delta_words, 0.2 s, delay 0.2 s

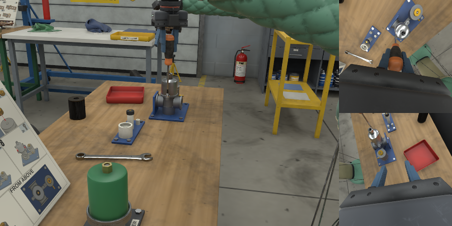R -19 241 1414, -19 75 -63, -96 0 29, 50. L 3 210 1143, 0 100 0, 95 0 32, 29. Camera 467, 1 36 93, 100 -2 0

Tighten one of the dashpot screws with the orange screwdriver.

R right 0 L right 3 away 2 ccw 51 close 29
